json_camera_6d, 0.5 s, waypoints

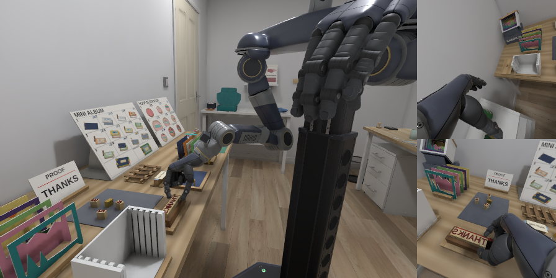R -98 170 645, -13 97 -22, -97 -8 22, 16, tips 16 25 124, 16 69 126, 7 44 65, -10 42 58, -22 40 53. L 152 -43 261, -1 96 27, 84 -13 53, 96, tips 15 12 123, 21 -106 124, 4 -106 125, -13 -107 122, -28 -104 102. Base. Camera 384, 2 -97 -26
{"right": {"position": [-0.098, 0.170, 0.645], "rotation": [-0.195, -0.242, -0.950, -0.972, -0.078, 0.220], "gripper": 0.016, "thumb": [0.016, 0.025, 0.124], "index": [0.016, 0.069, 0.126], "middle": [0.007, 0.044, 0.065], "ring": [-0.010, 0.042, 0.058], "little": [-0.022, 0.040, 0.053]}, "left": {"position": [0.152, -0.043, 0.261], "rotation": [-0.546, -0.229, 0.806, 0.838, -0.134, 0.530], "gripper": 0.096, "thumb": [0.015, 0.012, 0.123], "index": [0.021, -0.106, 0.124], "middle": [0.004, -0.106, 0.125], "ring": [-0.013, -0.107, 0.122], "little": [-0.028, -0.104, 0.102]}, "base": [0.000, 0.000, 0.000]}

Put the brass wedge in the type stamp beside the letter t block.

{"right": {"position": [-0.097, 0.160, 0.642], "rotation": [-0.195, -0.242, -0.950, -0.972, -0.077, 0.220], "gripper": 0.018, "thumb": [0.016, 0.024, 0.124], "index": [0.015, 0.069, 0.126], "middle": [0.006, 0.043, 0.074], "ring": [-0.010, 0.041, 0.063], "little": [-0.021, 0.039, 0.059]}, "left": {"position": [0.152, -0.043, 0.261], "rotation": [-0.546, -0.229, 0.806, 0.838, -0.135, 0.529], "gripper": 0.096, "thumb": [0.015, 0.012, 0.123], "index": [0.021, -0.106, 0.124], "middle": [0.004, -0.106, 0.125], "ring": [-0.013, -0.107, 0.122], "little": [-0.028, -0.104, 0.102]}, "base": [0.000, 0.000, 0.000]}
